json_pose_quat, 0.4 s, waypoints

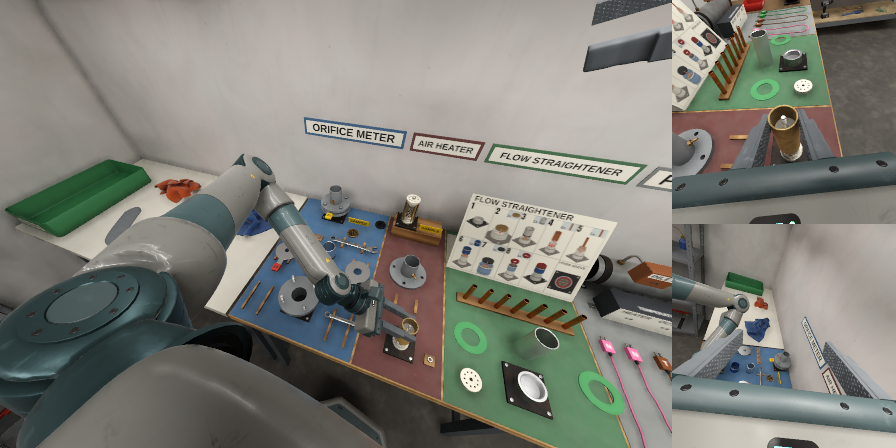R 595 -44 738, 11 92 -37, 97 -2 23, 128. L 423 -8 130, 29 -77 -57, -94 -34 -1, 42. Base. Camera 125 42 768, 59 37 -71, 53 -85 0
{"right": {"position": [0.595, -0.044, 0.738], "rotation": [0.319, -0.545, -0.621, -0.463], "gripper": 0.128}, "left": {"position": [0.423, -0.008, 0.130], "rotation": [0.262, 0.722, -0.511, 0.384], "gripper": 0.042}, "base": [0.000, 0.000, 0.000]}

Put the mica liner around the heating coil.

{"right": {"rotation": [0.319, -0.545, -0.622, -0.464]}, "left": {"position": [0.422, -0.007, 0.103], "rotation": [0.262, 0.723, -0.511, 0.384], "gripper": 0.038}}
